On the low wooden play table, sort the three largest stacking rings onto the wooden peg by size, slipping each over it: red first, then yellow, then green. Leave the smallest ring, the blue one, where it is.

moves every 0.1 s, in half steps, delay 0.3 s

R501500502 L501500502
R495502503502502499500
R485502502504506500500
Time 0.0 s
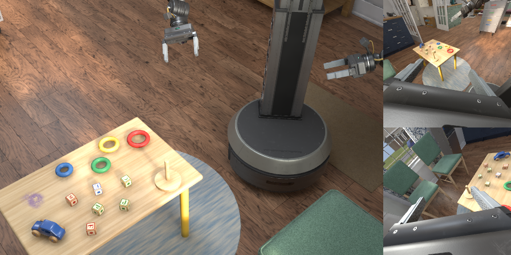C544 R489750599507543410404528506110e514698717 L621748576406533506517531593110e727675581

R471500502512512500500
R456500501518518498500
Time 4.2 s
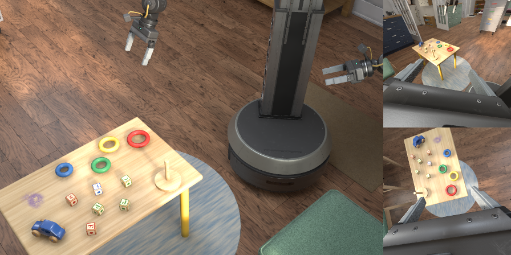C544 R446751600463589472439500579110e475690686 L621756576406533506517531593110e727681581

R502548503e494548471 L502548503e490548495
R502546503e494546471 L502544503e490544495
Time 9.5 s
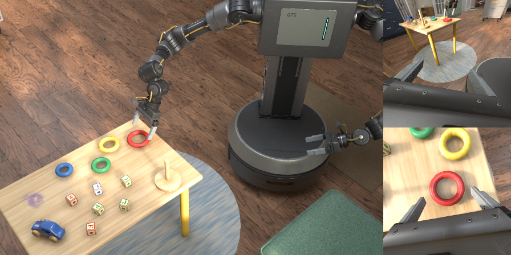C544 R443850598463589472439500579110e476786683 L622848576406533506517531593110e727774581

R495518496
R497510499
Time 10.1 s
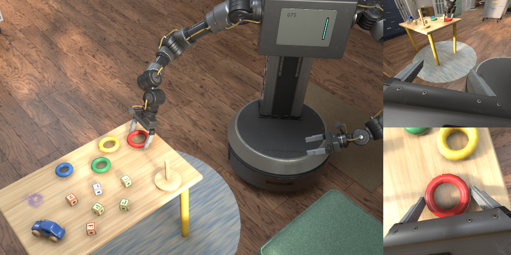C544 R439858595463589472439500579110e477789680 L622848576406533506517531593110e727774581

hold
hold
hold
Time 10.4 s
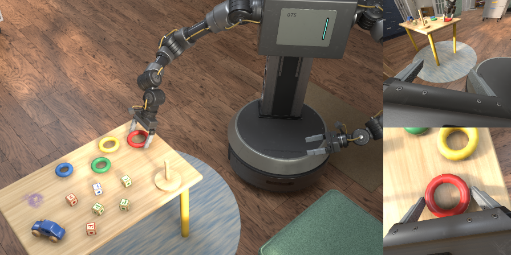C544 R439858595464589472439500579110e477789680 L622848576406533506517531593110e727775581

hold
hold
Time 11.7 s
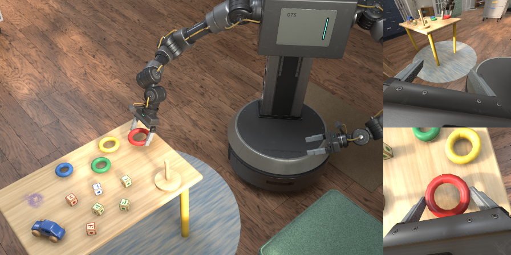C544 R442849590464589471439501579104e476788678 L622848576406533506517531593110e727775581

R548434423500486500500e464436390
R550440422500486500500e479448388
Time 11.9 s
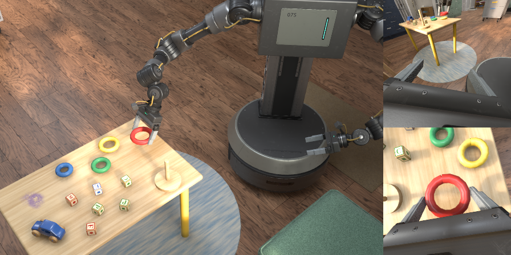C544 R447841583465589470436501577104e473786671 L621848576406533506517531593110e727775581

R552444418500486500500e490454386
R555452414499486498500e499454385
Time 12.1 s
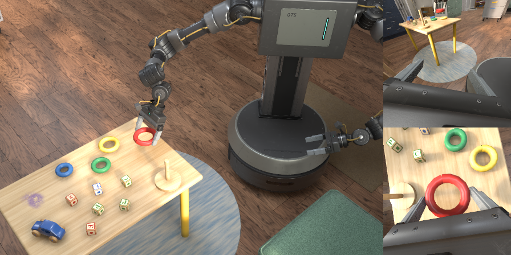C544 R451834575466589469433500574104e468779662 L621848576406533506517531593110e727775581

R555458411499486498500e509458386
R556468408500486500500e522468385
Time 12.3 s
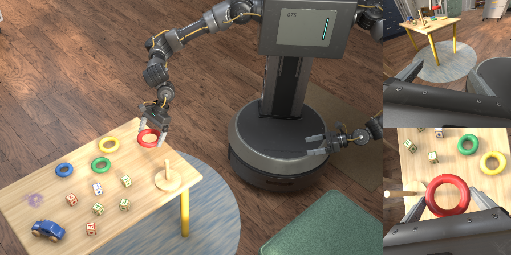C544 R457828566467588467429500570104e465773652 L621848576406533506517531593110e727775581

R556476408500488500500e533482387
R549488424500492500500e537492404
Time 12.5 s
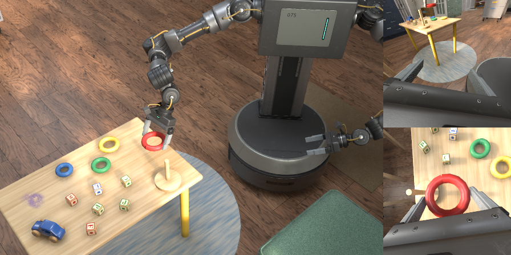C544 R463824557469589466426500567104e464767642 L621848576406533506517531593110e727775581

R539498442e532496426
R524502466e523498450
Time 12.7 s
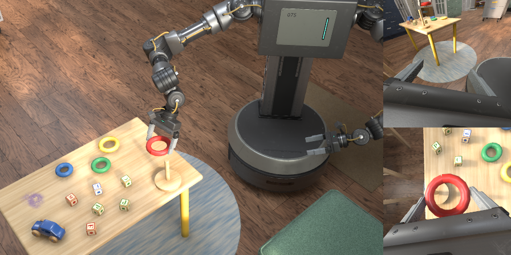C544 R468821547471589465423500563104e465763632 L622848576406533506517531593110e727775581

R514502484e516500469
R508502495e512502478
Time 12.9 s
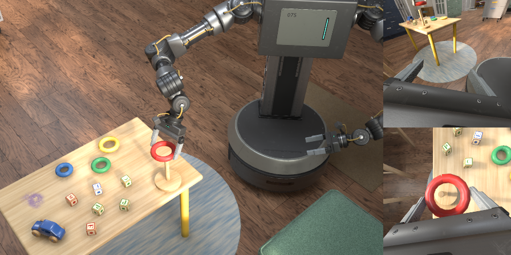C544 R473820539472589464421500561104e468761623 L622848576406533506517531593110e727775581

hold
hold
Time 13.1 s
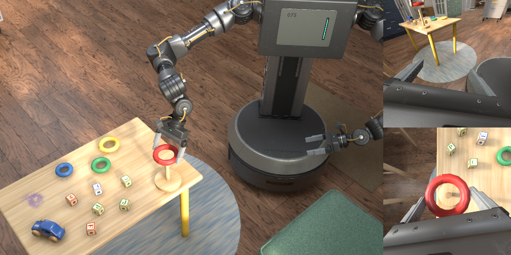C544 R475820536472589464421500561104e469760619 L622848576406533506517531593110e727775581

hold
hold
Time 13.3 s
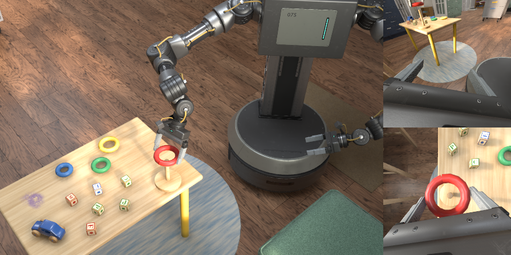C544 R476820536472589464421500561104e470760618 L622848576406533506517531593110e727774581

R499510503
R498526504e506508491
R499550506
R499568506
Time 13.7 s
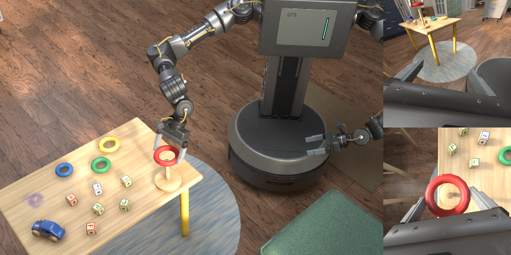C544 R475820536472589464421500561104e470760618 L622848576406533506517531593110e727775581

R502586503
R501590502
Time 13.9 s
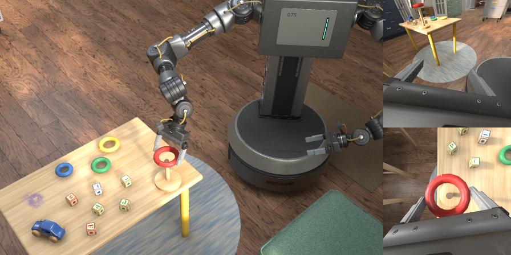C544 R475823536472589464421500561104e470760619 L622848576406533506517531593110e727775581

R499582503
R500568504
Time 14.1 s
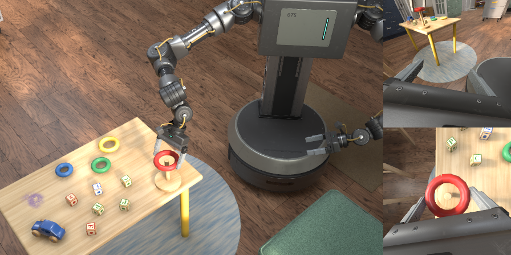C544 R475830536472589464421500561104e470762620 L622848576406533506517531593110e727775581

R502554503
R502542503
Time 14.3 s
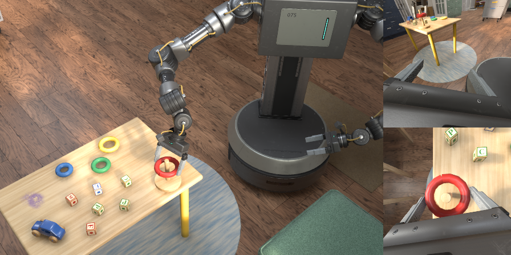C544 R475840536472589464421500561104e471767620 L622848576406533506517531593110e727775581

R502528503
R501516502
